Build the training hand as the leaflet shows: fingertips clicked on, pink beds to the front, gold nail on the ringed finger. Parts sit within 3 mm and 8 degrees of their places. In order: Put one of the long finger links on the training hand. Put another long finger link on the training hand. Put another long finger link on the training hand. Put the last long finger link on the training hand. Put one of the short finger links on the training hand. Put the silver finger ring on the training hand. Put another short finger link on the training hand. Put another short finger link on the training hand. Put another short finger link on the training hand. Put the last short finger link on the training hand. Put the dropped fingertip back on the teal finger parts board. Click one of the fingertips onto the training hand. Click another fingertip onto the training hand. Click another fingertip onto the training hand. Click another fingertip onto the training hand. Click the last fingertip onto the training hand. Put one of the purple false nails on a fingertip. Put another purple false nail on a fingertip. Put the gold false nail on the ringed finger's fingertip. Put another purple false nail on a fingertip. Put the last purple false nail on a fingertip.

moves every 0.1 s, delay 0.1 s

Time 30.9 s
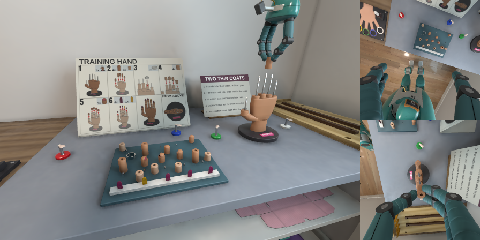C523 R571500376499600504476496597008t500487645i512512646m488513647e603453306 L478465306500600500589501545126t500575645i512426647m488426647e429429253 E472522

R498508500
R500507500
R500509500
R500513500
R500516500
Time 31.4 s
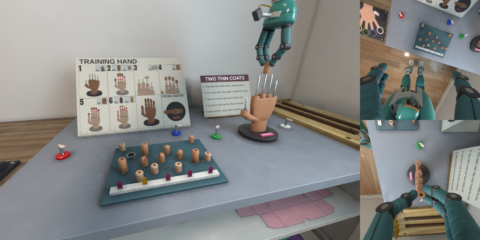C523 R571504376500600504475496597008t500487645i512512646m488513647e603455307 L478465306500600500589501545126t500575645i512426647m488426647e429429253 E472522

R500518500
R500518500
R500518500
R500518500
R500518500
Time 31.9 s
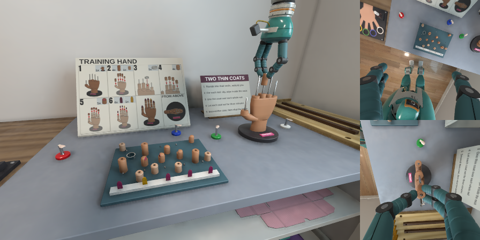C523 R571513376500600504475496597008t500487645i512511646m488512647e604458306 L478465306500600500589501545126t500575645i512426647m488426647e429429253 E472522

R500512501
R500507500t500507497i500495498m500493497
Rt500502499i500498499m500498499
Rt500499500i500501500m500501500
Rt500498500i500502500m500502500
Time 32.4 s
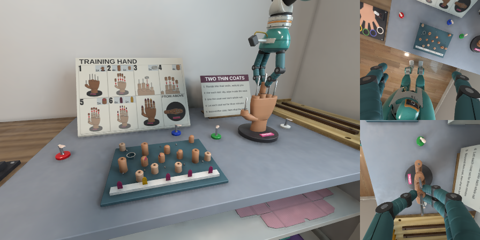C523 R571519376500600504475496597009t500486645i512512646m488513647e605460306 L478465306500600500589501545126t500575645i512426647m488426647e429429253 E472522

Rt500497500i500503500m500503500
Rt500496500i500504500m500504500
hold
Ri500503500m500503500
Ri500502500
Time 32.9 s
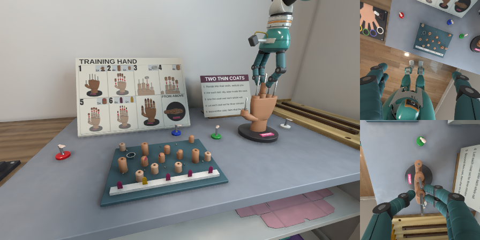C523 R571519376500600504475496597017t500482645i512516646m488516647e605459306 L478465306500600500589501545126t500575645i512426647m488426647e429429253 E472522

hold
Ri500501500
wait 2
R500497500
R500493500t500499500
R500483500
R498475499e498487499
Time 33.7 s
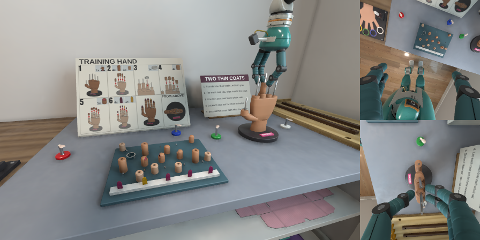C523 R571518376500600504475496597021t500481645i512518646m488519647e605459306 L478465306500600500589501545126t500575645i512426647m488426647e429429253 E472522

R493471494e499486498
R485474488
R473485480500499500500
R462500472499498499500
R455516467498497499500
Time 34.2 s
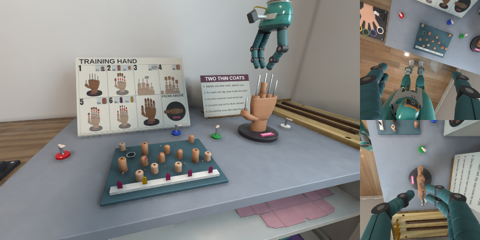C523 R564505371500600505475496597021t500480645i512518646m488519647e605454306 L478465306499600500589501545126t500575645i512426647m488426647e429429253 E472522

R452529465
R451539465499498501500
R451544465499497501500
R451546464498497501500
R451546464498498500500e476520515
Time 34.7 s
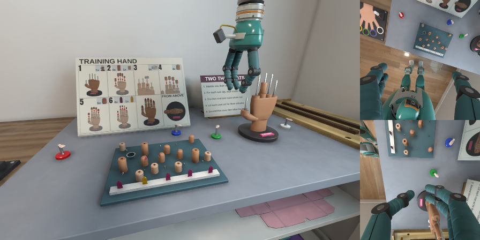C523 R541518354500600503471497596021t500480645i512518646m488519647e600459309 L478465306500600500589501545126t500575645i512426647m488426647e429429254 E472522

R453545466499498500500e472521515
R456543469499498501500
R466539475499498501500
R477532483
R488520491
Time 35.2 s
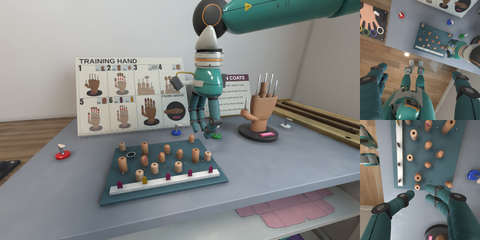C523 R514544335500600500466500594021t500480645i512518646m488519647e586471317 L478465306499600500589501545126t500575645i512426647m488426647e429429254 E472522

R495510497
hold
R500501500
hold
hold
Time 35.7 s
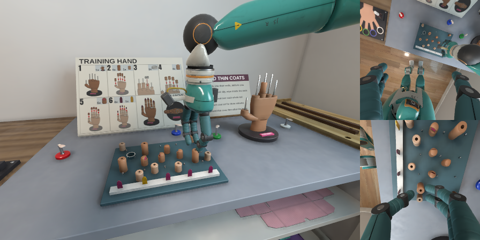C523 R511550333499600500466500594021t500480645i512518646m488519647e583475318 L478465306500600500589501545126t500575645i512426647m488426647e429429254 E472522

hold
R501504500
R502509500
R502511500
R501509501t500504500i500496500m500495500
R500507500i500495500
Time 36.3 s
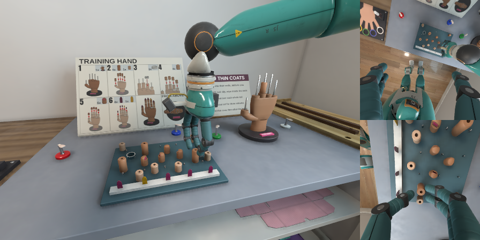C523 R512554333499600500466500594021t500480645i512518646m488519647e583476318 L478465306500600500589501545126t500575645i512426647m488426647e429429254 E472522

R500505500t500504500m500494500
Rt500504500i500495500m500494500
Rt500504500i500495500m500494500
R500500500t500501500i500499500m500499500
Rt500504498i500497498m500497498
R500500500t500508496i500495497m500494496
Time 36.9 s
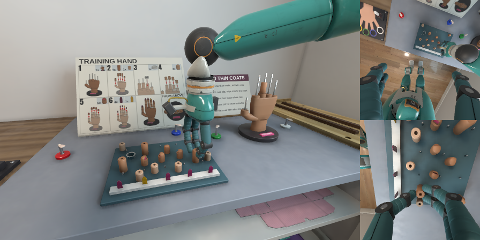C523 R512555333499600500466499594011t500485646i512513647m488512648e583478318 L478465306500600500589501545126t500575645i512426647m488426647e429429254 E472522

R500498500t500511495i500492497m500491496
R501494501m500492497
R504484503
R509473507500499500500
R518463514
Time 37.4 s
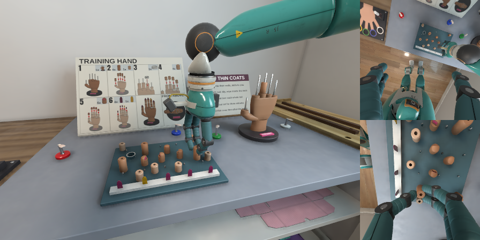C523 R512552333499600500466499594009t500486645i512512646m488512646e584476317 L478465306500600500589501545126t500575645i512426647m488426647e429429254 E472522

R528458521500499500500
R534455526501499500500
R537454529501498500500
R538454530
R540454531501499500500
